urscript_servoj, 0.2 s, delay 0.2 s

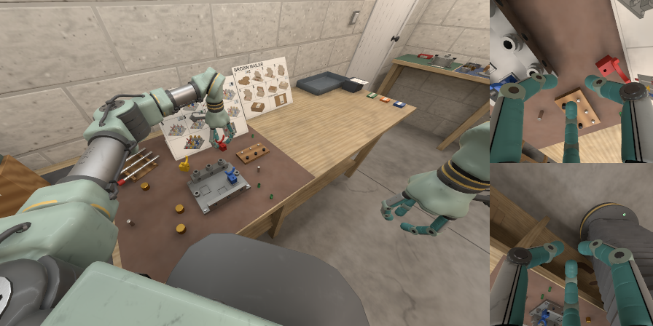R joints 107 64 -96 128 -116 113 55, 367 -293 998, 1 -1 -100, -88 47 -1, 23, tips 0 -20 147, 16 10 146, -16 9 146. L joints 88 34 -84 69 -132 115 47, 604 270 936, 1 -1 -100, 63 78 0, 42, tips 0 29 146, 25 -15 147, -25 -14 147. Torso joints 341. Base. Head 15 46. Camera 95 26 1377, 67 18 -72, 26 -97 0
servoj([1.8661, 1.1209, -1.6838, 2.2415, -2.0283, 1.9662, 0.9631]) # right
rq_move(214) # right
set_thumb([0.000, -0.020, 0.147]) # right
set_index([0.016, 0.010, 0.146]) # right
set_middle([-0.016, 0.009, 0.146]) # right
servoj([1.5288, 0.5994, -1.4604, 1.1997, -2.2970, 2.0013, 0.8221]) # left
rq_move(179) # left
set_thumb([0.000, 0.029, 0.146]) # left
set_index([0.025, -0.015, 0.147]) # left
set_middle([-0.025, -0.014, 0.147]) # left
set_torso([0.341])
set_base([0.000, 0.000, 0.0000])
set_head([0.2627, 0.8063])

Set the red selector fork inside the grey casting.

servoj([1.8708, 1.1256, -1.6805, 2.2568, -2.0280, 1.9705, 0.9743]) # right
set_thumb([0.000, -0.021, 0.147]) # right
set_index([0.017, 0.009, 0.146]) # right
set_middle([-0.016, 0.010, 0.146]) # right
servoj([1.5289, 0.6107, -1.4561, 1.2293, -2.2976, 2.0032, 0.8360]) # left
set_index([0.025, -0.015, 0.146]) # left
set_base([0.039, -0.024, 0.0012])
